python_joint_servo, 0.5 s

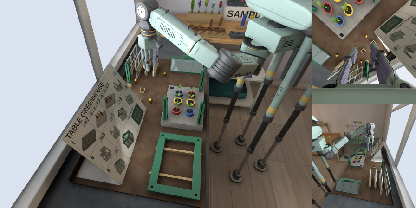R joints -34 111 70 86 -111 -110 12, 716 -114 249, 0 0 -100, 95 32 0, 36. Torso joints 618. Base. Camera 939 649 750, -22 -69 -69, -94 33 -2
arm.servo_j([-0.591, 1.941, 1.219, 1.501, -1.940, -1.926, 0.203])
arm.gripper.move(0.036)
torso.move(0.618)
base.move(0.000, 0.000, 0.000)

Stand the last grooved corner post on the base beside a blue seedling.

arm.servo_j([-0.325, 1.933, 1.259, 1.302, -1.863, -1.947, 0.531])
